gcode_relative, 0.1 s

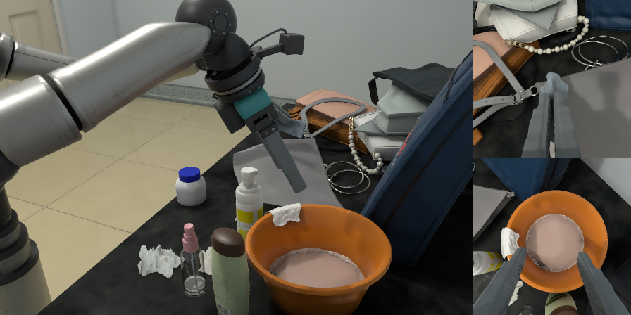R 490 -402 215, 43 -2 -90, -6 -100 0, 60. L 662 18 113, 71 -22 -67, -44 -88 -17, 4. Camera 261 -933 522, 25 86 -44, 95 -30 -4

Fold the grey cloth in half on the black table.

T1 G91 G1 X0.0 Y-0.1 Z0.0
T2 G91 G1 X4.2 Y28.6 Z-1.1 A6.3 B-2.8 C-2.5 S6.3
